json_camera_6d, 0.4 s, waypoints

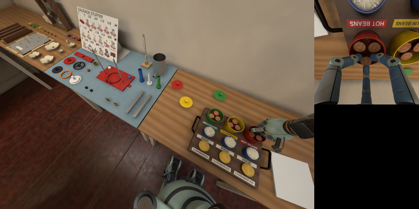R 525 133 539, 11 29 95, -50 -81 31, 25, tips 0 -21 146, 17 9 146, -19 10 147. Base. Camera 613, 0 -48 -88
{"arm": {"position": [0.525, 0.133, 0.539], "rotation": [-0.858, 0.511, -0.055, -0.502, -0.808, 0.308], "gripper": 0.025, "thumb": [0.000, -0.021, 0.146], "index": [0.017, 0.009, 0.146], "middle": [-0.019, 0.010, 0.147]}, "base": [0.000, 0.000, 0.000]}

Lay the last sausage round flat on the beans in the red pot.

{"arm": {"position": [0.525, 0.133, 0.539], "rotation": [-0.858, 0.511, -0.055, -0.501, -0.809, 0.308], "gripper": 0.039, "thumb": [0.000, -0.029, 0.146], "index": [0.024, 0.014, 0.146], "middle": [-0.025, 0.014, 0.147]}, "base": [0.000, 0.000, 0.000]}
